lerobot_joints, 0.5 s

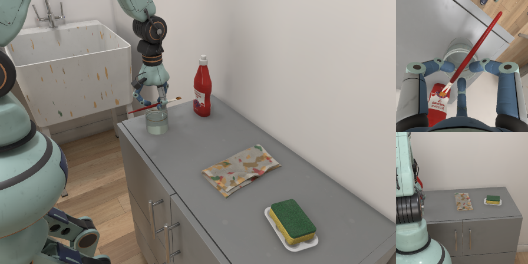R joints -6 24 123 -2 26 -83, 390 41 892, 1 0 -100, -1 100 0, 30, tips 0 -24 133, 20 11 133, -20 11 132. Torso joints 286. Camera 46 -724 1380, 45 68 -58, 84 -54 2
{"j1.pos": -5.8, "j2.pos": 23.6, "j3.pos": 122.7, "j4.pos": -2.0, "j5.pos": 26.2, "j6.pos": -83.0, "grip.pos": 21, "thumb_x.pos": 0.0, "thumb_y.pos": -23.5, "thumb_z.pos": 132.7, "index_x.pos": 20.2, "index_y.pos": 11.2, "index_z.pos": 132.6, "middle_x.pos": -19.8, "middle_y.pos": 10.9, "middle_z.pos": 131.7, "t1.pos": 286.4}

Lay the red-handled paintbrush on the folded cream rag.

{"j1.pos": -5.8, "j2.pos": 23.7, "j3.pos": 122.6, "j4.pos": -2.1, "j5.pos": 26.2, "j6.pos": -82.9, "grip.pos": 10, "thumb_x.pos": 0.0, "thumb_y.pos": -15.9, "thumb_z.pos": 132.7, "index_x.pos": 12.6, "index_y.pos": 6.8, "index_z.pos": 132.7, "middle_x.pos": -12.5, "middle_y.pos": 6.9, "middle_z.pos": 132.8, "t1.pos": 286.4}
